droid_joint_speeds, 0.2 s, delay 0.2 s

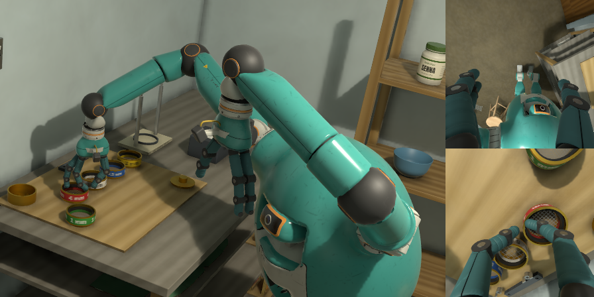R joints 59 119 -66 99 113 -63 8, 346 -586 854, -4 0 -100, 98 -21 -4, 33, tips 0 -9 145, 12 17 147, -12 64 147. L joints 140 60 -67 90 -57 115 -18, 423 121 1205, 0 0 -100, 0 -100 0, 126, tips 0 75 145, 12 -74 147, -12 -74 147. Torso joints 411. Base. Camera 1132 1057 1774, -55 -74 -39, -83 54 15

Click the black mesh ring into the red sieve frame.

[-0.03, -0.05, -0.03, -0.03, -0.02, 0.06, -0.01, 0.74, 0.000, 0.000, 0.000, 0.000, 0.000, 0.000, 0.000, 0.000, 0.000, 0.00, -0.01, 0.00, -0.01, 0.00, 0.00, 0.00, 0.00, 0.000, 0.000, 0.000, 0.000, 0.000, 0.000, 0.000, 0.000, 0.000, 0.000, 0.000, 0.000, 0.00]
